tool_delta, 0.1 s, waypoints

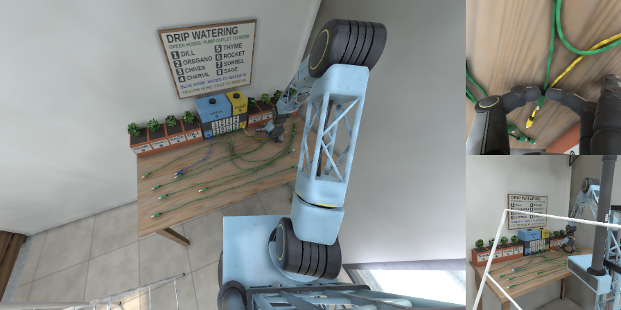R 272 799 730, 5 98 21, -68 -12 72, 7, tips 0 -17 157, 30 115 165, 0 14 160, -30 115 165. Base. Head -2 54. Camera 1605, 0 81 59, 100 0 0

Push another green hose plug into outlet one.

R500499501501500500505t500498500i500505495m500503500r500508494 B500500500
